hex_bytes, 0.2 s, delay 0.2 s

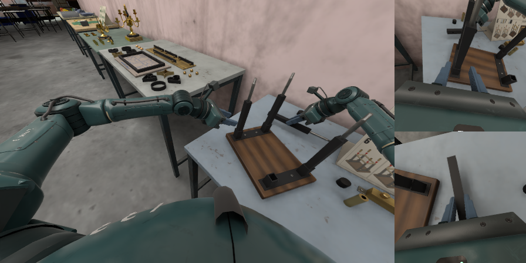R 442 420 473, -34 85 40, 74 -2 67, 19. L 129 335 392, 84 50 23, 27 -1 -96, 42. Base. Head 10 46. Camera 484, 0 72 70, 100 0 0

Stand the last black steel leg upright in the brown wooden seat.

93F81B5A571B75C717FFF8008008008008008009D4800800800800800
